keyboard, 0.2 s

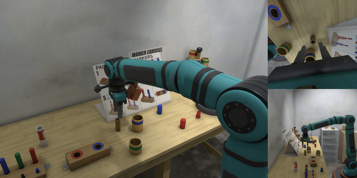R -72 572 804, 0 100 0, -40 0 92, 44. Camera 1483, 0 49 87, 100 0 0

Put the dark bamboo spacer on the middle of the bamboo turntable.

> a1 f1
